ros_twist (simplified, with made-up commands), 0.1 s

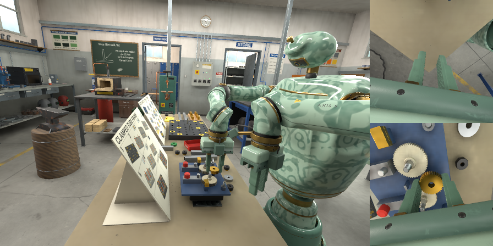R 460 94 931, 0 1 -100, -100 1 0, 35. L 397 281 986, 0 1 -100, -87 -49 0, 21. Base. Camera 635 649 1264, -9 -96 -27, -100 8 5

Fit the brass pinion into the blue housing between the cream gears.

right_twist: {linear: {x: 0.001, y: 0.000, z: -0.052}, angular: {x: 0.00, y: 0.00, z: 0.00}}
right_gripper: {position: 0.025}
left_twist: {linear: {x: 0.000, y: 0.000, z: 0.000}, angular: {x: 0.00, y: 0.00, z: 0.00}}
left_gripper: {position: 0.021}
cmd_vel: {linear: {x: 0.000, y: 0.000}, angular: {z: 0.00}}
